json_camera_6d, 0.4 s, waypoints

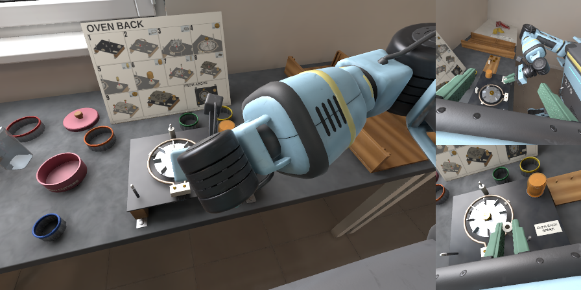R -32 19 436, -16 -4 99, 97 -17 15, 15. L -296 -134 203, 92 4 40, 25 73 -64, 110. Base. Head -14 49. Camera 1284, 0 -66 -75
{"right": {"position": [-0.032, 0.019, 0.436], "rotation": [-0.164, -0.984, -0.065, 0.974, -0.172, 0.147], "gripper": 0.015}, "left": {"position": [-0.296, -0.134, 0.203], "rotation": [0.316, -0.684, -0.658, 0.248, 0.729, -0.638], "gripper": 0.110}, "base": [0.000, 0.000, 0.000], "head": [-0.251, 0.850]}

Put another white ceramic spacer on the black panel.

{"right": {"position": [0.001, 0.030, 0.436], "rotation": [-0.159, -0.985, -0.066, 0.974, -0.167, 0.154], "gripper": 0.000}, "left": {"position": [-0.295, -0.134, 0.203], "rotation": [0.316, -0.683, -0.658, 0.248, 0.729, -0.638], "gripper": 0.110}, "base": [0.000, 0.000, 0.000], "head": [-0.251, 0.850]}
